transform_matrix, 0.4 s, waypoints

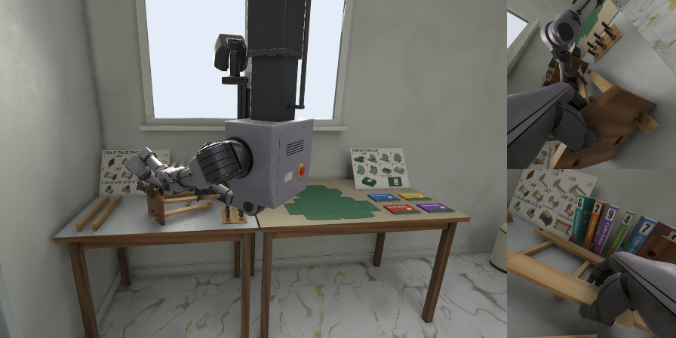R 632 -253 835, 24 22 -94, 79 -62 6, 34, tips 14 22 124, 23 72 125, 5 71 125, -12 41 57, -27 38 53. L 676 -12 911, 37 -10 -92, 39 92 6, 12, tips 15 -29 124, 21 -57 125, 5 -55 125, -11 -53 121, -29 -51 109. Base. Camera -451 766 1438, 54 -79 -28, -82 -57 2
right matrix: 0.571 0.785 0.241 0.632 0.755 -0.617 0.222 -0.253 0.323 0.055 -0.945 0.835; gripper: 0.034; thumb: 0.014 0.022 0.124; index: 0.023 0.072 0.125; middle: 0.005 0.071 0.125; ring: -0.012 0.041 0.057; little: -0.027 0.038 0.053
left matrix: -0.841 0.393 0.373 0.676 0.384 0.918 -0.102 -0.012 -0.382 0.058 -0.922 0.911; gripper: 0.012; thumb: 0.015 -0.029 0.124; index: 0.021 -0.057 0.125; middle: 0.005 -0.055 0.125; ring: -0.011 -0.053 0.121; little: -0.029 -0.051 0.109
base: 0.000 0.000 0.000

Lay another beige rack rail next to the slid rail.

right matrix: 0.317 0.934 0.164 0.634 0.889 -0.353 0.291 -0.251 0.330 0.054 -0.942 0.824; gripper: 0.019; thumb: 0.019 0.054 0.114; index: 0.022 0.055 0.121; middle: 0.005 0.056 0.120; ring: -0.011 0.041 0.057; little: -0.027 0.039 0.051
left matrix: -0.843 0.394 0.367 0.674 0.385 0.917 -0.101 -0.012 -0.376 0.056 -0.925 0.904; gripper: 0.000; thumb: 0.017 -0.062 0.111; index: 0.019 -0.038 0.117; middle: 0.005 -0.048 0.122; ring: -0.011 -0.049 0.119; little: -0.031 -0.051 0.108
